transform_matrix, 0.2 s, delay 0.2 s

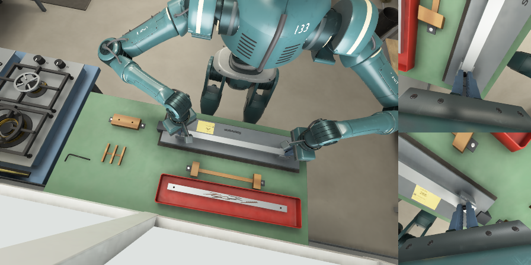R 347 -231 94, -1 0 -100, 72 -70 -1, 9. L 353 199 95, 1 0 -100, -99 -13 -1, 9. Base. Camera 599 -155 770, -36 -1 -93, -17 98 6
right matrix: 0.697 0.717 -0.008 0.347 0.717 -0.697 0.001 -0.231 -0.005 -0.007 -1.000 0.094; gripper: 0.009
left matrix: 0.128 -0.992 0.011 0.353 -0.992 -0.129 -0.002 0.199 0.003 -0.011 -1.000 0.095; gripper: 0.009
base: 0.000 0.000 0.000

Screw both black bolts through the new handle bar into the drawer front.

right matrix: 0.985 -0.174 -0.006 0.347 -0.174 -0.985 0.000 -0.232 -0.006 0.001 -1.000 0.094; gripper: 0.000
left matrix: -0.749 -0.662 0.006 0.353 -0.662 0.749 -0.009 0.198 0.001 -0.011 -1.000 0.094; gripper: 0.000
